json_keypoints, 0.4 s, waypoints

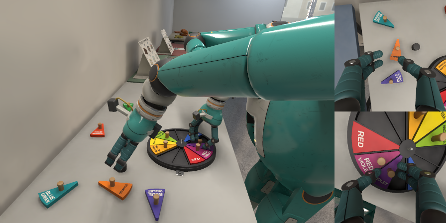R 299 11 45, 21 -3 -98, 67 -72 17, 34, tips 0 -28 144, 12 23 146, -12 24 147. L 510 279 141, 45 -9 -89, -18 -98 1, 32, tips 0 25 146, 12 -24 147, -12 -24 147. Base. Camera 377 701 460, 6 -91 -41, -99 -9 5
{"right": {"points": [273.1, 14.8, 161.6, 280.6, 30.6, 39.9, 317.2, -8.5, 49.2], "thumb": [0.0, -28.2, 144.3], "index": [11.5, 22.9, 146.4], "middle": [-11.5, 23.7, 146.8]}, "left": {"points": [456.3, 289.6, 247.9, 505.6, 253.6, 141.4, 514.8, 304.5, 141.0], "thumb": [0.0, 25.0, 145.5], "index": [11.5, -24.0, 146.5], "middle": [-11.5, -23.8, 146.6]}, "base": [0.0, 0.0, 0.000]}

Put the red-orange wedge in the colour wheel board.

{"right": {"points": [283.3, 12.8, 219.9, 291.2, 28.3, 98.2, 327.4, -10.4, 107.5], "thumb": [0.0, -26.3, 145.9], "index": [11.5, 22.9, 146.5], "middle": [-11.5, 24.2, 147.1]}, "left": {"points": [456.5, 289.7, 247.9, 505.7, 253.5, 141.4, 515.0, 304.6, 141.0], "thumb": [0.0, 25.7, 145.5], "index": [11.5, -23.2, 146.6], "middle": [-11.5, -24.1, 147.1]}, "base": [0.1, 0.3, 0.001]}
